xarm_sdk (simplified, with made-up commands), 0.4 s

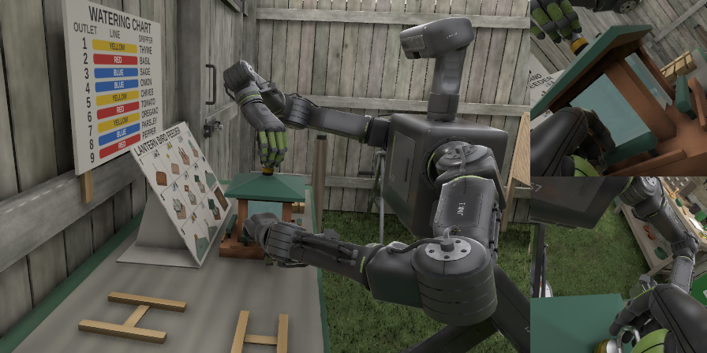R 415 -5 1049, 0 3 -100, -69 72 3, 25, tips 15 27 124, 21 67 125, 4 67 125, -12 67 122, -28 70 110. L 420 98 868, 17 -55 -82, -25 78 -57, 25, tips 16 -19 107, 16 -75 107, 6 -43 74, -10 -40 66, -21 -39 60. Base. Camera 415 971 1271, 1 -97 -26, -100 -2 4
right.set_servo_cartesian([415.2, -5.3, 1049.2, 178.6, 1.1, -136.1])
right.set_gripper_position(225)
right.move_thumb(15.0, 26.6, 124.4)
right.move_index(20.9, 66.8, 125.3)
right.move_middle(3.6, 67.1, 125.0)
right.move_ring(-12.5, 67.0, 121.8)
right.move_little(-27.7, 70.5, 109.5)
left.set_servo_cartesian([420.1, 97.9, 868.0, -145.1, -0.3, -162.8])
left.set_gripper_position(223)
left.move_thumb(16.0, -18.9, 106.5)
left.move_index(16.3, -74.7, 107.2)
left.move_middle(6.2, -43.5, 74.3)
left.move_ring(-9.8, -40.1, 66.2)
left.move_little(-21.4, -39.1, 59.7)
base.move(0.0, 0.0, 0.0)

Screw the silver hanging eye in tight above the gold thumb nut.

right.set_servo_cartesian([416.0, -5.8, 1047.4, 179.0, 1.0, -127.5])
right.set_gripper_position(162)
right.move_thumb(15.2, 26.3, 124.5)
right.move_index(20.9, 58.4, 125.3)
right.move_middle(3.6, 59.4, 125.0)
right.move_ring(-12.5, 57.4, 121.8)
right.move_little(-27.7, 61.1, 109.5)
left.set_servo_cartesian([419.4, 99.5, 855.9, -146.3, -0.5, -162.8])
left.set_gripper_position(89)
left.move_index(17.3, -65.2, 107.5)
left.move_middle(6.0, -43.5, 74.7)
left.move_ring(-9.8, -39.5, 66.1)
left.move_little(-21.2, -38.9, 60.2)
